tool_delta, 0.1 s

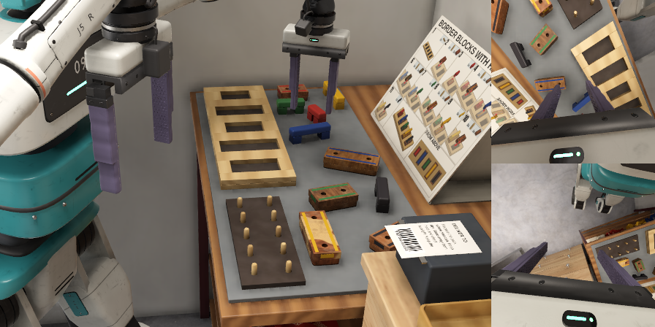R -132 437 769, 0 100 0, 36 0 93, 128. L 151 613 1313, 0 100 -1, -96 0 28, 64. Base. Camera 1591, 1 50 87, 100 -2 0

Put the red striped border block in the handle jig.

R500500500500500500500 L440519509500499459500 B500500500
